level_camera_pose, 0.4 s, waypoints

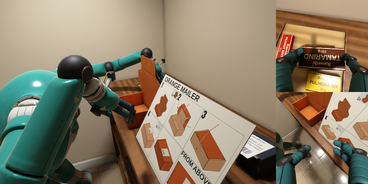R -84 277 509, 24 78 57, 92 1 -39, 60, tips 0 -39 146, 12 38 146, -12 38 146. L 144 404 1190, 46 86 24, 41 3 -91, 111, tips 0 67 146, 12 -56 147, -12 -65 147. Base. Camera 1333, -3 37 93, 100 8 0
R479569377524578557592501461060t500500500i500500500m500500500 L536601547546586524541503409111t500500500i500500500m500500500 B500500500

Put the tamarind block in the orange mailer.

L511597545548585523537505407095t500484502i500510500m500517502
